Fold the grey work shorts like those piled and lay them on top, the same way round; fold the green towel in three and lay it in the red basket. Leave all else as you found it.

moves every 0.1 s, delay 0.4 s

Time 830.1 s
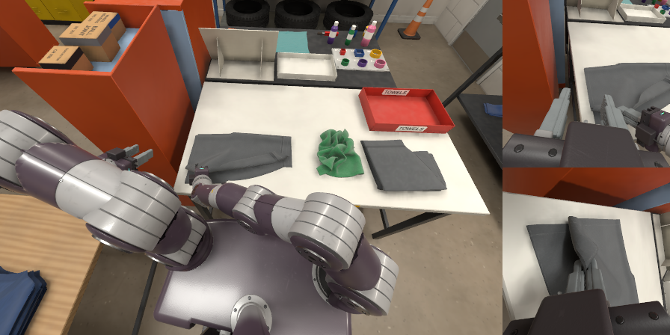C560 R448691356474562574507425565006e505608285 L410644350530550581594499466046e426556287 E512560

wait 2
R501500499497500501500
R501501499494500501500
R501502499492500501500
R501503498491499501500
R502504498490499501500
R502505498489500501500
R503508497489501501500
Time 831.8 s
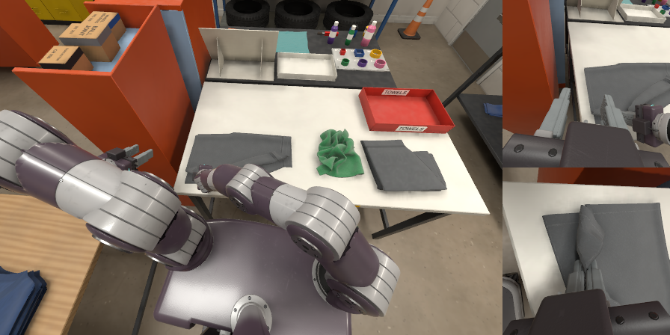C560 R449700354474582551509450586006e501601295 L410644350530550581594499466046e426556287 E512560

R501499498
R501498496
R500493490
R501486486499500500500
R506479490496500499500
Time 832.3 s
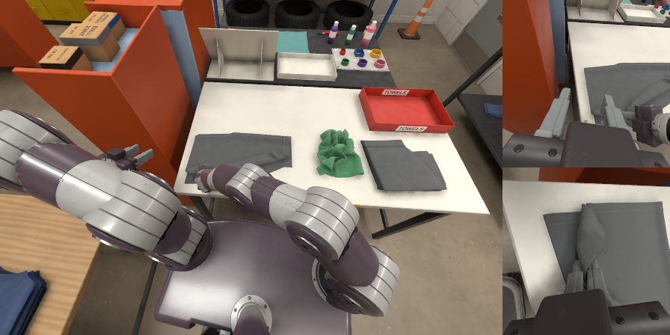C560 R449700354474582551509450586026e501601294 L410644350530550581594499466046e426556287 E512560

R513475498493501498500
R520472504489502497497
R525471506487502496500
R531472507487501496500
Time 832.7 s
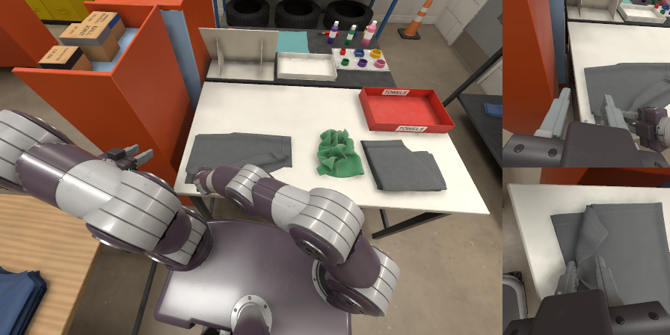C560 R450696350474583550509451587026e502595293 L410644350530550581594499466046e426556287 E512560

R536476509488501496500
R540479511489501496500
R541480512490501496500
R543481515491501496500
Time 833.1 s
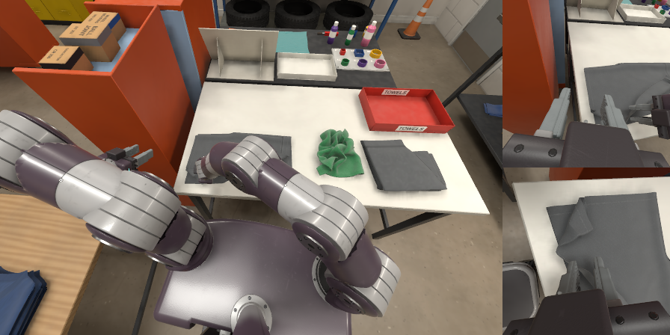C560 R458684351479590537510464593023e503575302 L410644350530550582594499466046e426556287 E512560

R545485517492501495497
R545489518492501495500
R543491517493501496500
R539494515494501496500
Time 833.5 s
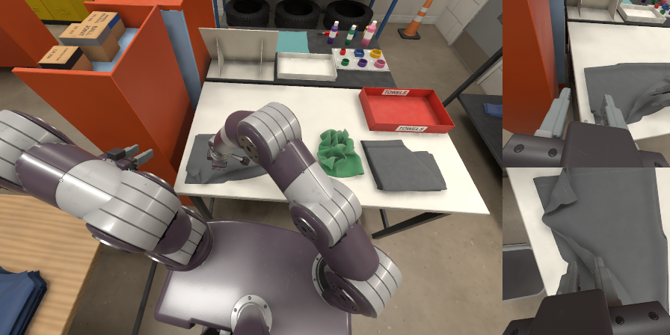C560 R474675357484596523510478597023e513567307 L410644350530550581594499466046e426556287 E512560

R532497513496501497500
R519499507498501498500
R507499502
hold
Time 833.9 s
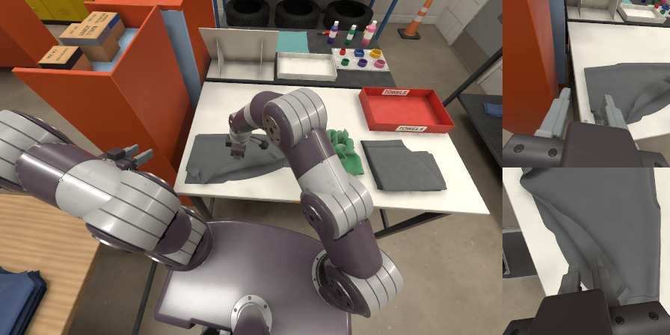C560 R492671364490599513510488599020e523566312 L410644350530550581594499466046e426556287 E512560

hold
R501499499 B501500500
B510501500
B524503500
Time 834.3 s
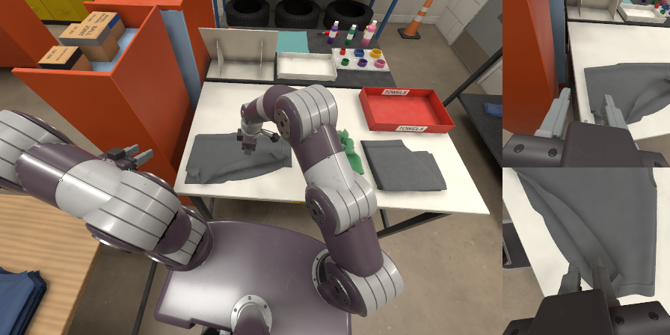C560 R498671367492599510510491599020e525567314 L410644350530550581594499466046e425556287 E512560

B537505500
B542506500
R501502504499500500500 B536505499
B522503499
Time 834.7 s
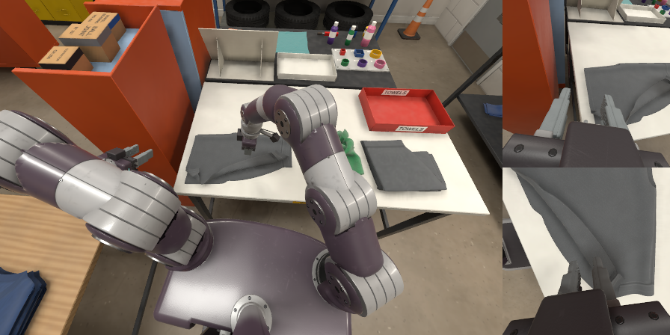C560 R499670368493599510511490599020e525567318 L410644351530549582594500466046e426556291 E512560

hold
hold
hold
hold
